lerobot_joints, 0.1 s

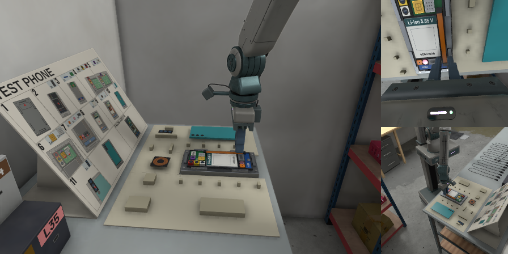R joints 8 47 -21 105 28 33 -66, 520 -206 40, 0 -1 -100, 32 -95 1, 14. Torso joints 559. Camera 391 393 390, 37 -82 -44, -91 -41 -1
{"j1.pos": 8.1, "j2.pos": 47.4, "j3.pos": -20.9, "j4.pos": 104.8, "j5.pos": 28.4, "j6.pos": 32.9, "j7.pos": -65.8, "grip.pos": 13, "t1.pos": 559.3}

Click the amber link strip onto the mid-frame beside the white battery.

{"j1.pos": 5.8, "j2.pos": 50.0, "j3.pos": -22.2, "j4.pos": 99.4, "j5.pos": 28.8, "j6.pos": 36.2, "j7.pos": -63.3, "grip.pos": 13, "t1.pos": 558.4}
